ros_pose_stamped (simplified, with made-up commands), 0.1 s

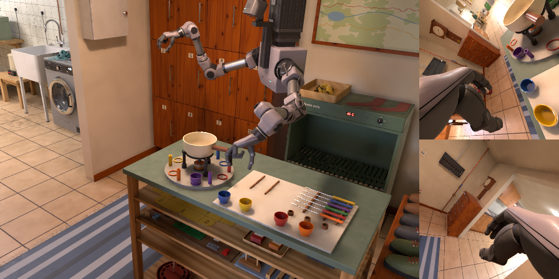R 644 -405 501, 46 -2 -89, 89 9 45, 30, tips 15 25 125, 22 69 125, 5 70 125, -11 40 66, -27 38 59. L 502 749 235, 19 28 -94, -85 52 -2, 64, tips 15 -7 125, 24 -86 125, 5 -87 125, -11 -40 66, -27 -37 60. Base. Camera 980 1982 931, -25 -88 -41, -97 26 3
right_pose: {position: {x: 0.6442, y: -0.4052, z: 0.5005}, orientation: {x: 0.658, y: 0.715, z: 0.152, w: 0.180}}
right_gripper: {position: 0.0298}
right_thumb: {thumb_x: 0.0150, thumb_y: 0.0246, thumb_z: 0.1248}
right_index: {index_x: 0.0225, index_y: 0.0693, index_z: 0.1254}
right_middle: {middle_x: 0.0050, middle_y: 0.0695, middle_z: 0.1254}
right_ring: {ring_x: -0.0113, ring_y: 0.0401, ring_z: 0.0661}
right_little: {little_x: -0.0271, little_y: 0.0377, little_z: 0.0593}
left_pose: {position: {x: 0.5022, y: 0.7487, z: 0.2347}, orientation: {x: -0.483, y: 0.859, z: 0.075, w: 0.155}}
left_gripper: {position: 0.0644}
left_thumb: {thumb_x: 0.0153, thumb_y: -0.0072, thumb_z: 0.1245}
left_index: {index_x: 0.0241, index_y: -0.0862, index_z: 0.1255}
left_middle: {middle_x: 0.0050, middle_y: -0.0871, middle_z: 0.1249}
left_ring: {ring_x: -0.0113, ring_y: -0.0398, ring_z: 0.0656}
left_little: {little_x: -0.0270, little_y: -0.0374, little_z: 0.0596}
base: {forward: 0.0000, left: 0.0000, turn_left: 0.000}

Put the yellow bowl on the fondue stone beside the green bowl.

right_pose: {position: {x: 0.6439, y: -0.4055, z: 0.5005}, orientation: {x: 0.658, y: 0.715, z: 0.151, w: 0.180}}
right_gripper: {position: 0.0299}
right_thumb: {thumb_x: 0.0151, thumb_y: 0.0245, thumb_z: 0.1247}
right_index: {index_x: 0.0221, index_y: 0.0694, index_z: 0.1253}
right_middle: {middle_x: 0.0050, middle_y: 0.0696, middle_z: 0.1254}
right_ring: {ring_x: -0.0116, ring_y: 0.0406, ring_z: 0.0656}
right_little: {little_x: -0.0271, little_y: 0.0376, little_z: 0.0590}
left_pose: {position: {x: 0.4848, y: 0.7482, z: 0.1727}, orientation: {x: -0.501, y: 0.849, z: 0.081, w: 0.149}}
left_gripper: {position: 0.0641}
left_thumb: {thumb_x: 0.0154, thumb_y: -0.0074, thumb_z: 0.1245}
left_index: {index_x: 0.0236, index_y: -0.0864, index_z: 0.1255}
left_ring: {ring_x: -0.0114, ring_y: -0.0398, ring_z: 0.0657}
left_little: {little_x: -0.0270, little_y: -0.0374, little_z: 0.0597}
base: {forward: -0.0001, left: 0.0001, turn_left: 0.000}
